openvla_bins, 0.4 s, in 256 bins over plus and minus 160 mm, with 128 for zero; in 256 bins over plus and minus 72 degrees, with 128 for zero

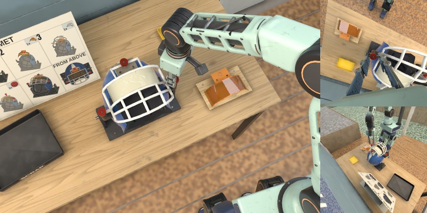R 46 -93 1040, 0 31 95, -44 85 -28, 34. Base. Camera 1976, 0 -31 -95

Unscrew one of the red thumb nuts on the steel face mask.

128 131 138 128 128 128 62 128 128 128
